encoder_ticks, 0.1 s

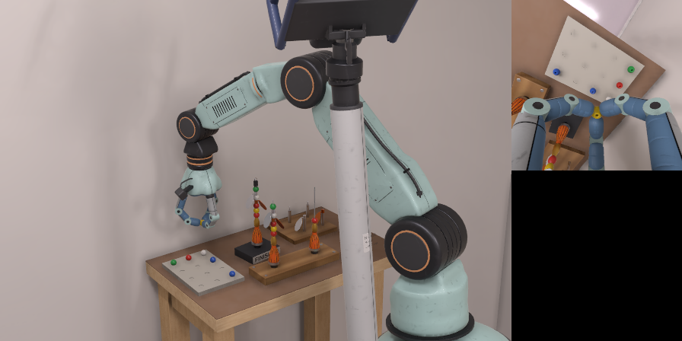R joints -16 32 83 -2 58 17, 536 152 117, 1 0 -100, 100 -1 1, 9, tips 0 -13 132, 11 6 132, -11 6 132. Torso joints 283. Base. Camera -991 1041 937, 77 -53 -36, -57 -82 -2
1869,2407,2991,2023,2707,2245,9,0,-13,132,11,6,132,-11,6,132,283,0,0,2048

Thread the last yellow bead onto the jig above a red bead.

1890,2347,3002,2027,2758,2222,0,0,-11,130,7,4,129,-8,5,129,283,0,0,2048
